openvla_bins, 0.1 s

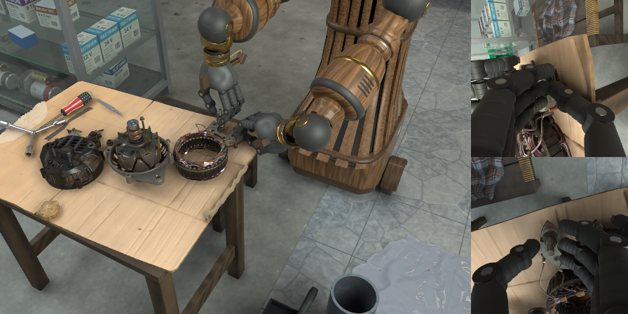R -39 -112 1144, 2 74 68, 80 40 -45, 21, tips 0 -20 145, 23 19 146, 0 19 146, -23 19 147. L 29 -55 1115, -54 -2 84, 36 90 26, 0, tips 0 7 144, 23 -4 146, 0 -7 147, -23 -8 148. Camera 1242, -2 -73 -68

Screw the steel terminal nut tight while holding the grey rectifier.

128 128 128 127 100 102 43 128 128 128 128 128 128 128 128 128 128 128 128 128 128 128 128 128 128 0 128 128 128 128 128 128 128 128 128 128 128 128
